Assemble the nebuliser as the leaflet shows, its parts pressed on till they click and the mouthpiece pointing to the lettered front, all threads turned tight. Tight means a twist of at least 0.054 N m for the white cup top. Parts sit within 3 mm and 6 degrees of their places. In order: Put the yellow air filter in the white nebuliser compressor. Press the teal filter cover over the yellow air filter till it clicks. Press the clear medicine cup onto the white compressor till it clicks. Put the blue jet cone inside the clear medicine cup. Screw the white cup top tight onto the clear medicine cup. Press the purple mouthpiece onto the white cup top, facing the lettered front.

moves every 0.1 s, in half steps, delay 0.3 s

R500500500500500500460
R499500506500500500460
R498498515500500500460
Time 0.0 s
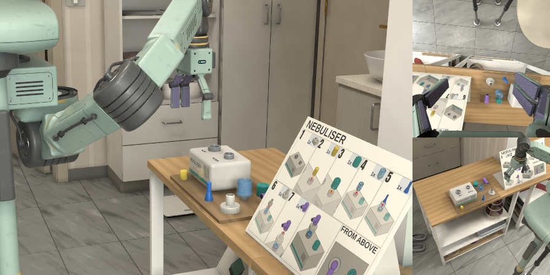C516 R496593621500600500455500589120e470568542

R498502534500500500460
R496508556500498500460
R493516577500496500460
R491522593500496500460e539472563
R491528600500496500460e545478572
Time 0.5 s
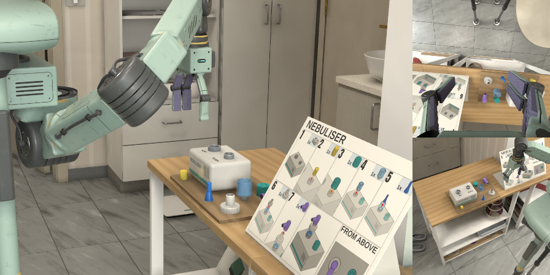C516 R495594628500600500454500589092e474565547

R491532604503494499460e564504583
R491534607503494499463e564510588
R492538605502494501500e565522593
R492538603e559528596
R490542601501496498500
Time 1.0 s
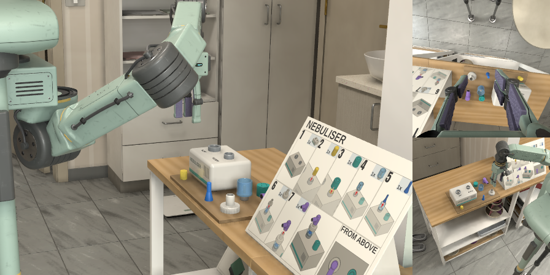C516 R493601652500600500450500587051e484562563

R491546600501494498500
R492548598503494499500
R493554596503494499500
R494558592
R492566586503496499500
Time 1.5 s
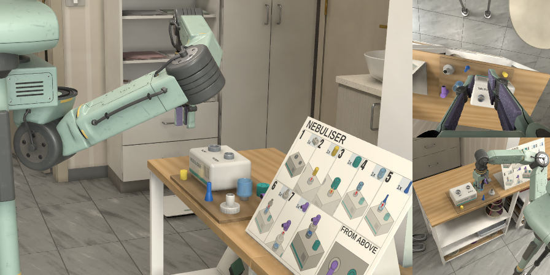C516 R491613682500600499446501584027e499567593

R494574580503494499500
R496580565503494499500
R496584549
R500576528501498498500
R500568512
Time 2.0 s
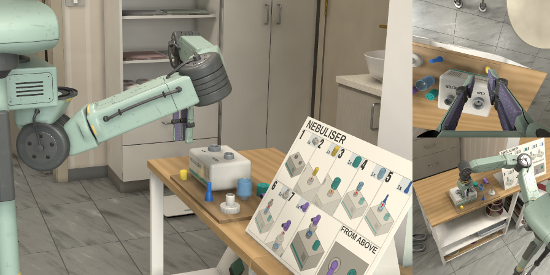C516 R489629702500600499442500582027e503572611

R501548503
R501530498502500501500
R500514500
R502506501
hold
